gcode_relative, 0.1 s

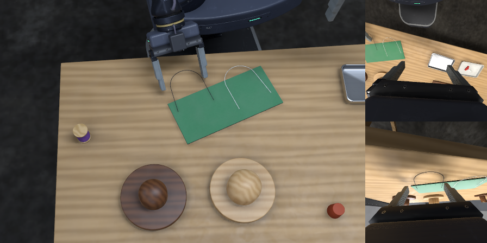R 394 -210 880, 69 7 -72, -10 99 -1, 93. L 424 134 1076, 0 0 -100, 0 100 0, 110. Camera 835 -328 1716, -37 10 -92, 23 97 1

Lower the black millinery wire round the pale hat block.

T1 G91 G1 X2.5 Y2.2 Z-0.3 A0.5 B-2.1 C0.0 S92.5
